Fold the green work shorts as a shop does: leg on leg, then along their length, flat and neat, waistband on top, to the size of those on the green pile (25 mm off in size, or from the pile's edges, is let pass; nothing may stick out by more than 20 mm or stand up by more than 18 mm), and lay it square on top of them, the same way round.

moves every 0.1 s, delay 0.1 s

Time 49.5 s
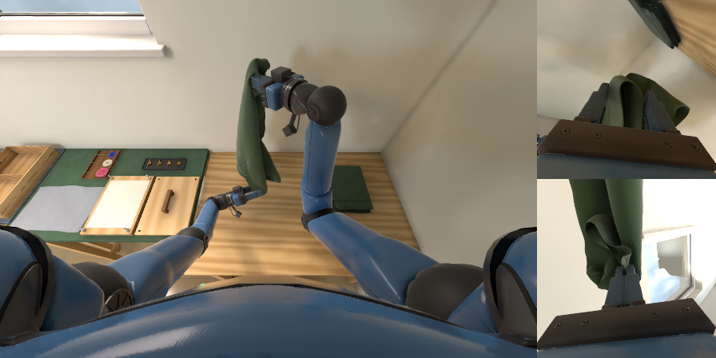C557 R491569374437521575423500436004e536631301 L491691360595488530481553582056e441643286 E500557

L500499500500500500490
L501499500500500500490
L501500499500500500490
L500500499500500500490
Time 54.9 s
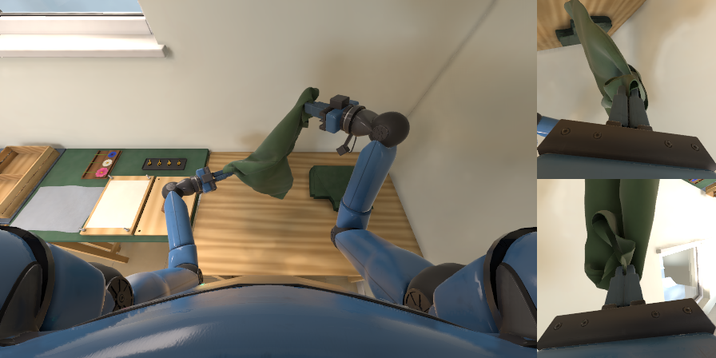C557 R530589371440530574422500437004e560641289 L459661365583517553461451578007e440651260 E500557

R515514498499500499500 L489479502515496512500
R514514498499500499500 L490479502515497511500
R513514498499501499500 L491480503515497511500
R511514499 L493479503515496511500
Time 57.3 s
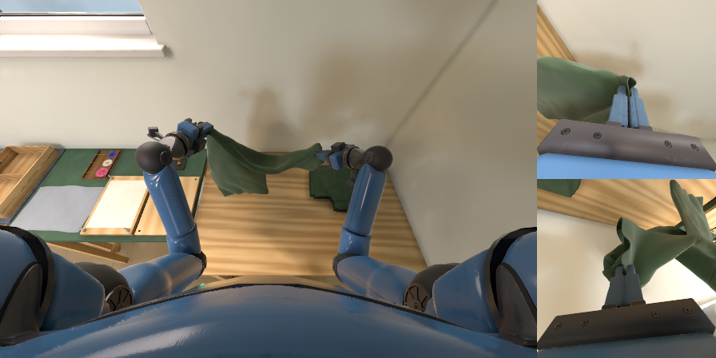C557 R548641369456566561419500441004e559648270 L450606372528539588543413524006e441648272 E500557

R502527499495501496500 L501475502504496513500
R502527498495501496500 L501475502504496513500
R502525498495501496500 L501477502503497511500
R501515499 L501485501502498507500
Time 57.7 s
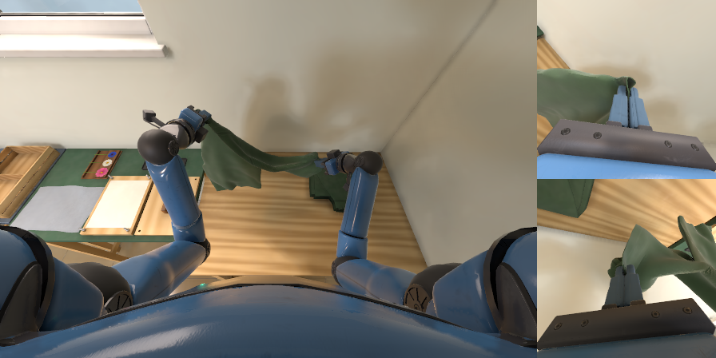C557 R549655369461574555418500443004e558649267 L451594373514538591559423523006e444644284 E500557

R500504499499500499500 L500495500
hold
hold
hold
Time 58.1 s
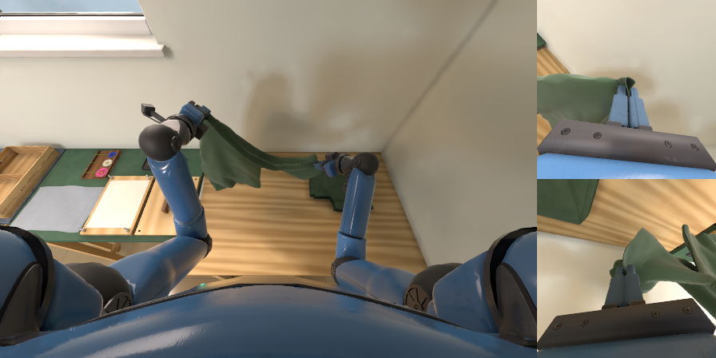C557 R550656368462575555418500443004e558649267 L451593373513538592561424523006e444643285 E500557

L500499499
hold
hold
hold
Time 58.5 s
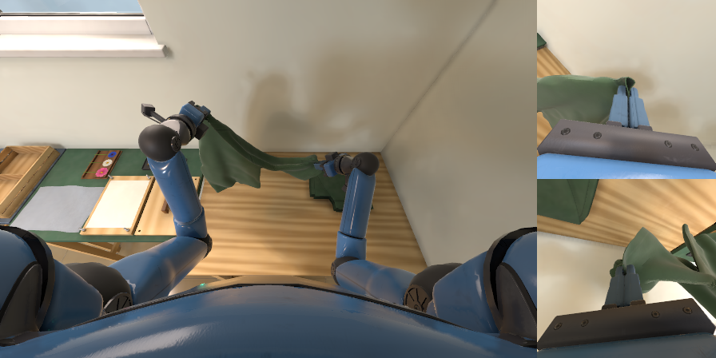C557 R549656368462575555418500443004e558649267 L451593373513538592561424523006e444643285 E500557

hold
hold
hold
hold
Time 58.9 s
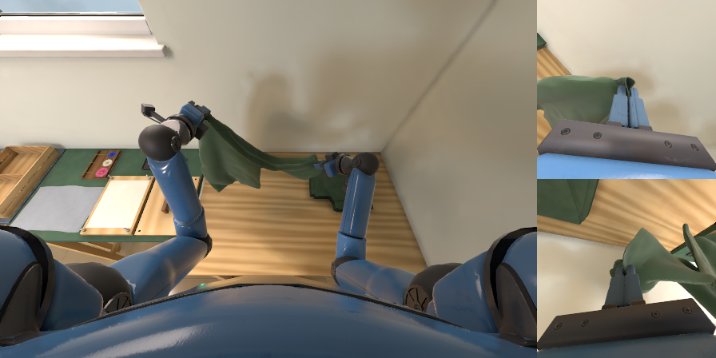C557 R550656368462575555418500443004e558649267 L451593373513538592561424523006e444643285 E500557

hold
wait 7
R492506500500499500500 L502498500
R483513499500497500500 L505498500
R475519499500497500500 L507497500
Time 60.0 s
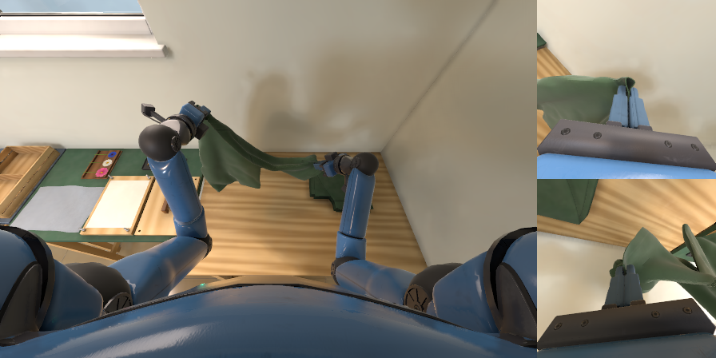C557 R548657369461575554418500442004e557649267 L451593373513538592561424523006e445643285 E500557

R471522499500497500500 L508496500
R467526499500497500500 L510496500
R464528499501497500500 L511496501
R462529498501497500500 L512495501
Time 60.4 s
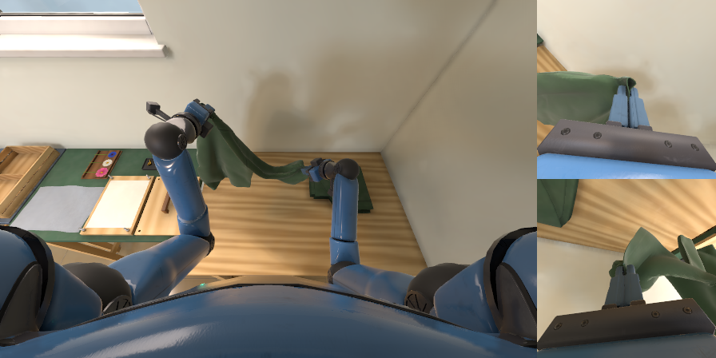C557 R536667368459575552421500438004e555650263 L455592373513538592561424523006e447642286 E500557

R461530498500497501500 L512495500
R461530498500497501500 L512495500
R462529498500497500500 L511495501
R464527498500497500500 L511495501
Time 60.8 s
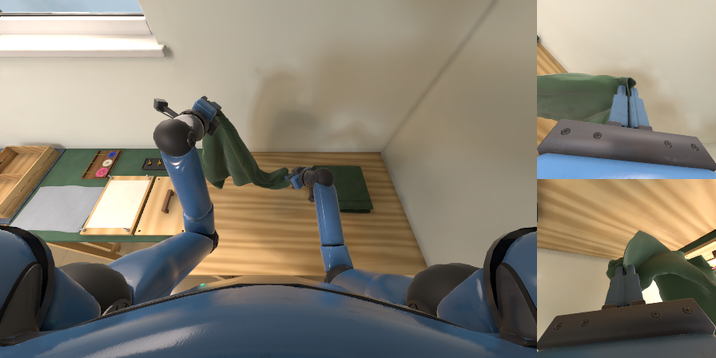C557 R516682368456575550424500435004e551651260 L461590374513538592561424523006e450641289 E500557

R467525499501497500500 L510496500
R472522499501497500500 L508497500
R477517499500497500500 L507497500
R484512499500497501500 L505497500
